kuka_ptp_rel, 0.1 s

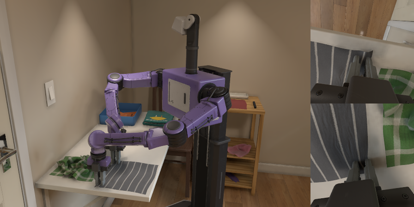R joints 91 23 66 95 -69 -78 45, 473 -54 793, 1 0 -100, 74 -67 0, 15. L joints 70 14 101 56 39 101 -121, 609 87 793, 0 0 -100, 75 -66 0, 15. Torso joints 726. Base. Camera 953 1180 1526, -48 -82 -31, -86 50 0

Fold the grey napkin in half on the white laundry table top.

R: PTP_REL {A1 0.03, A2 -0.21, A3 -0.03, A4 -0.17, A5 0.31, A6 -0.20, A7 0.03}
R: GRIP(11.1)
L: PTP_REL {A1 -0.06, A2 0.32, A3 -0.02, A4 0.51, A5 -0.06, A6 -0.01, A7 0.20}
L: GRIP(12.7)
